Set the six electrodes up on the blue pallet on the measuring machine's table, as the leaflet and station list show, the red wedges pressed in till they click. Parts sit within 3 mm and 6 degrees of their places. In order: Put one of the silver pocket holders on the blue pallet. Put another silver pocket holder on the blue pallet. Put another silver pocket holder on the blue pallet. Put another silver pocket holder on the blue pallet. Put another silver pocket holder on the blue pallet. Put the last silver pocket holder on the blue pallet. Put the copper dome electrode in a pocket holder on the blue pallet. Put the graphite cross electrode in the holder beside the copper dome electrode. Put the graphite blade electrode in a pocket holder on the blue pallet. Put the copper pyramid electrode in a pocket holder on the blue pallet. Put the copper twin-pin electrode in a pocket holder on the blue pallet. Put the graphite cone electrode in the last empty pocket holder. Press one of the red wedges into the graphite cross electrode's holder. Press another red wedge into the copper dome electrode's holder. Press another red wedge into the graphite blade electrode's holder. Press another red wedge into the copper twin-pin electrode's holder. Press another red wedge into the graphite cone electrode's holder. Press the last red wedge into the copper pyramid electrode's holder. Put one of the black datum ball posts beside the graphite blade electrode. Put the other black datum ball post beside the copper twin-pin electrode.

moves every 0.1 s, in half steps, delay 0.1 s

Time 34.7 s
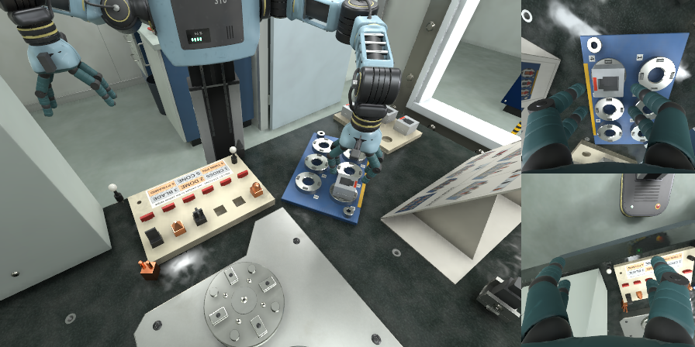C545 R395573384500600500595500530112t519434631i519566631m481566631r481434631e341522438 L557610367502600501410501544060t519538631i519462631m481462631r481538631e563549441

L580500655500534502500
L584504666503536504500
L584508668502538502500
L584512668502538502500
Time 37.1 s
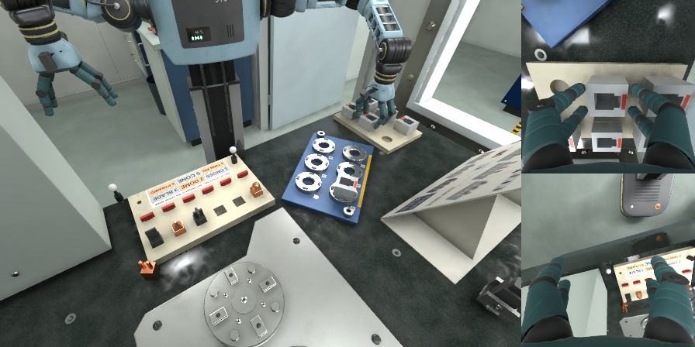C545 R396573385500600500595500530112t519434631i519566631m481566631r481434631e341522438 L593623439500600500446500584060t519538631i519462631m481462631r481538631e582545511

Lt500494500i500506500m500506500r500494500
Lt500488500i500512500m500512500r500488500
Lt500488500i500512500m500512500r500488500
Lt500498500i500504500m500504500r500496500
Lt500492498i500516497m500515497r500486497
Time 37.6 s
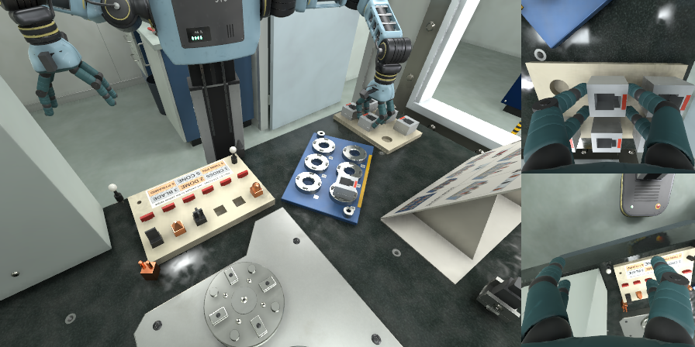C545 R396573385500600500595500530112t519434631i519566631m481566631r481434631e341522438 L593623439500600500446500584047t519531632i519467631m481468631r481531631e582545511

Lt500483495i500528492m500528492r500474492
Lt500479493i500533489m500533489r500469489
Lr500469489
hold
hold
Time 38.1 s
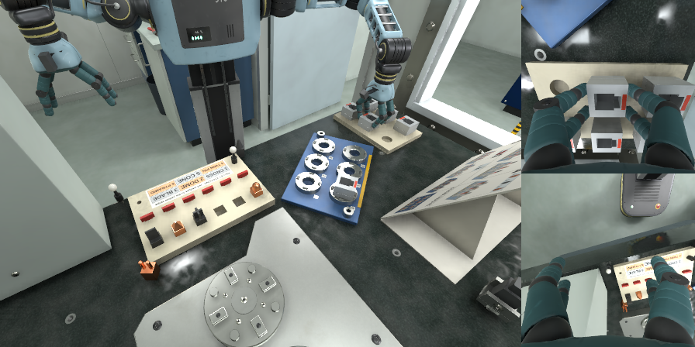C545 R396573385500600500595500530112t519434631i519566631m481566631r481434631e341522438 L593623439500600500446500584045t519529630i519469631m481469631r481530631e582545511

hold
hold
L496498499
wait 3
L498480502
L498460502
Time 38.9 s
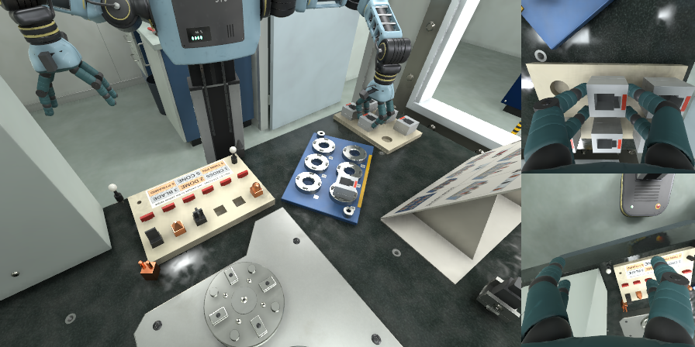C545 R396573385500600500595500530112t519434631i519566631m481566631r481434631e341522438 L593623439500600500446500584045t519529630i519469631m481469631r481530631e582545511

L498432500
L498416500
L498420500
L500436502
